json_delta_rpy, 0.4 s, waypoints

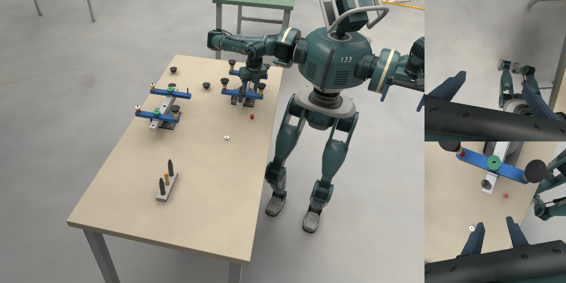R 283 -283 203, -10 -10 -99, -74 67 0, 43. L 289 300 344, 0 0 -100, 0 -100 0, 110. Base. Camera 1501 198 1065, -65 -36 -67, -49 87 1

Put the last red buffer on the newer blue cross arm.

{"right": {"position": {"x": -59.8, "y": 3.0, "z": -150.2}, "rotation": {"roll": -16.3, "pitch": 14.3, "yaw": -16.5}}, "left": {"position": {"x": 0.0, "y": -0.1, "z": 0.1}}}
